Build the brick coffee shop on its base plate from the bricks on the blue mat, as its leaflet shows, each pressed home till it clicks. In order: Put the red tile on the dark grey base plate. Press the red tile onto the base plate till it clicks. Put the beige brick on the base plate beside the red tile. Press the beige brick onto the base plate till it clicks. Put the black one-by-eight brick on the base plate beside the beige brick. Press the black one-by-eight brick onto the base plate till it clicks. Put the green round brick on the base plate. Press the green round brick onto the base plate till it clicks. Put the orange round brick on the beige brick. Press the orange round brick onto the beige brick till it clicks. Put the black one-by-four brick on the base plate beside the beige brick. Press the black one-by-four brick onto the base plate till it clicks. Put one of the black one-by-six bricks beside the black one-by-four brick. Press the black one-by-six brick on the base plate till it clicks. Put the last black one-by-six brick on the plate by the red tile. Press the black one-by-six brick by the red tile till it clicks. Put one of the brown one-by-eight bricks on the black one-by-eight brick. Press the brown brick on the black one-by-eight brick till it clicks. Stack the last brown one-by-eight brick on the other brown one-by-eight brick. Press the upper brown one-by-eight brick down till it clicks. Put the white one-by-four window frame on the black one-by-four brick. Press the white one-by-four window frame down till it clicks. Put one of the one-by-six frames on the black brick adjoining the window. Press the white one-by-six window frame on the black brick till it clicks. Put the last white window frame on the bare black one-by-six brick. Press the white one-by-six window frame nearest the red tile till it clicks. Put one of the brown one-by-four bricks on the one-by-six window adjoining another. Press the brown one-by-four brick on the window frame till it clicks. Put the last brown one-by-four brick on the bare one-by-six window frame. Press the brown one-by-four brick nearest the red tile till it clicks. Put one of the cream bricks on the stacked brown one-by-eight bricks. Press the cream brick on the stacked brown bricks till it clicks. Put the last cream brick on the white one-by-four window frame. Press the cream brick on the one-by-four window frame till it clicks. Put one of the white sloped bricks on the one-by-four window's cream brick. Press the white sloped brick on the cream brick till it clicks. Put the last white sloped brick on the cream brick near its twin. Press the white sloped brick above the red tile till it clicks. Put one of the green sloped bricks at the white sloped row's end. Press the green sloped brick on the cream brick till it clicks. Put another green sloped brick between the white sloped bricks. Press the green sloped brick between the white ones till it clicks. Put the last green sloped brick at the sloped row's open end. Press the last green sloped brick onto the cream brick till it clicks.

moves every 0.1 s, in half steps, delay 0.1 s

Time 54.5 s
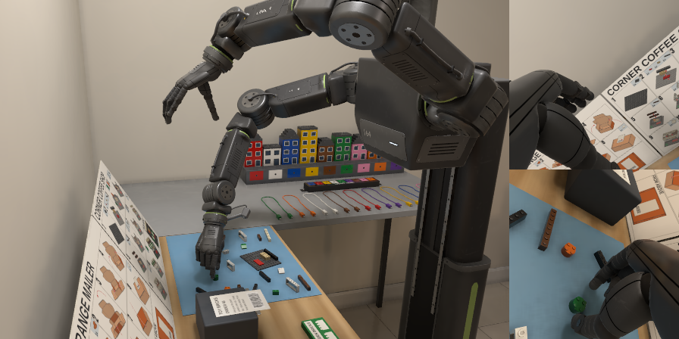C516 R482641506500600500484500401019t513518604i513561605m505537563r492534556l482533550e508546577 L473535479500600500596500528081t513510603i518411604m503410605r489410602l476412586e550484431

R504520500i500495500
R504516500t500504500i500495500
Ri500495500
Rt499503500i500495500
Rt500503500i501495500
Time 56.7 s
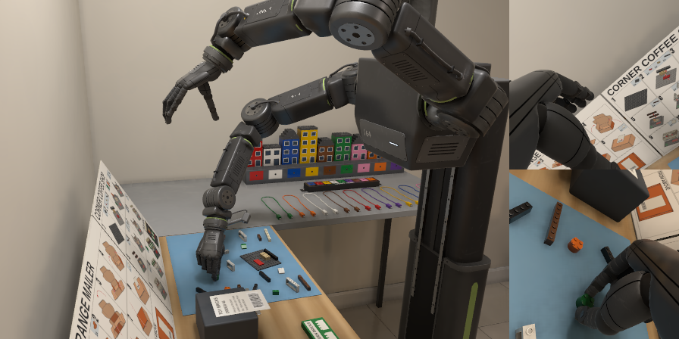C516 R482644506500600500484500401006t513526604i513550605m506538554r492534549l482534544e512554580 L473535479500600500596500528081t513510603i518411604m503410605r489410602l476412586e550484431

Rr500501499l500501499e540560518
R503496501500502500500e541558515
R507482510500508500500e536538528
R514464522500518500500e528512545
R525456539501534502500
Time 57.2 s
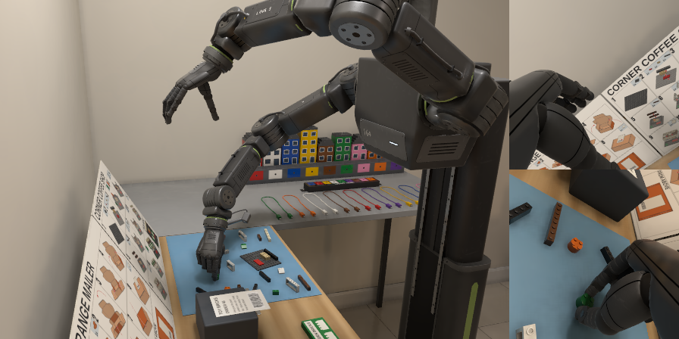C516 R482644506500600500483500401006t513526604i513550605m506538553r492535547l482535543e520565585 L473535479500600500596500528081t513510603i518411604m503410605r489410602l476412586e550484431

R536458554501548502500r499501499
R544470564500556500500
R549480568498560501500
R549490570498562501500
R548496571500562500500
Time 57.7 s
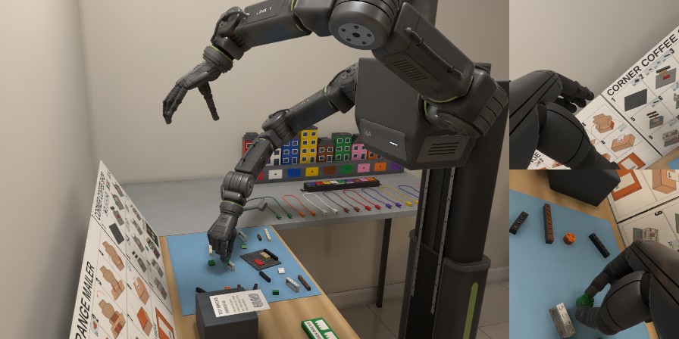C516 R489636518500600501453501412006t513526604i513550605m506538553r491536547l482535543e529565601 L473535479500600500596500528081t513510603i518411604m503410605r489410602l476412586e550484431

R545504570500562500500
R544512568500562500500
R538524558500552500500
R529534542500538500500
R519532524501522502500
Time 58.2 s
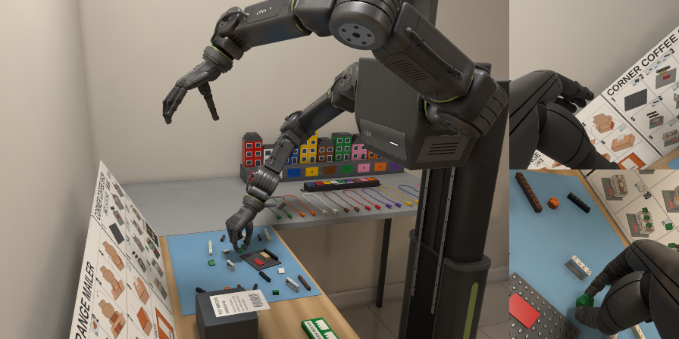C516 R498638532500600500419500441006t513526604i513550605m506538553r491536547l481535543e544567612 L473535479500600500596500528081t513510603i518411604m503410605r489410602l476412586e550484431

hold
hold
hold
hold
R502500499501502497500
R501502497
